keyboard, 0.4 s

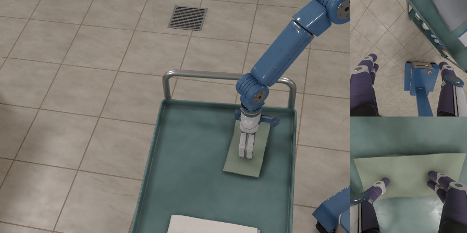R 122 1431 1080, -1 100 -2, -26 -2 -96, 81, tips 0 -50 145, 12 49 147, -12 49 147. L 349 1435 606, 0 100 0, -53 0 85, 126, tips 0 75 145, 12 -74 147, -12 -74 147. Camera 2261, -6 77 64, 100 7 0

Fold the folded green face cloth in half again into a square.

R> f1 w1 x5 thumb 0 5 0 index 0 -3 0 middle 0 -3 0
